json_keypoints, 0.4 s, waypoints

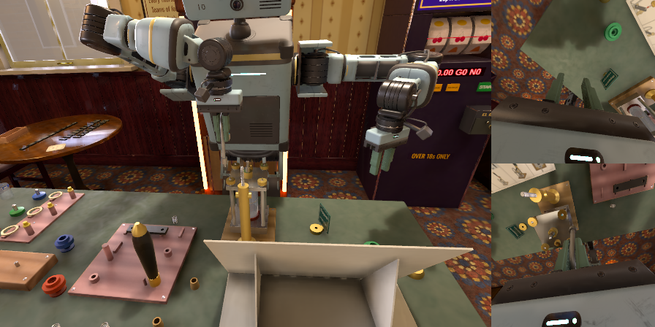R 391 -19 1076, 1 -1 -100, -1 -100 1, 9. L 345 420 960, 0 0 -100, 54 -84 0, 34. Base. Camera 1042 137 1346, -87 -13 -47, -12 99 -5
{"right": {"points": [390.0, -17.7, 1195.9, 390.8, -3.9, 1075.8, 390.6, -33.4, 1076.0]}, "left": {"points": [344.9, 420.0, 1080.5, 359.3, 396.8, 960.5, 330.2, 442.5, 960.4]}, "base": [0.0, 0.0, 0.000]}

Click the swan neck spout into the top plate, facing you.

{"right": {"points": [345.9, 37.9, 1204.3, 346.1, 47.9, 1084.3, 346.1, 27.7, 1084.3]}, "left": {"points": [344.8, 419.9, 1081.0, 359.3, 396.8, 961.0, 330.3, 442.4, 960.9]}}
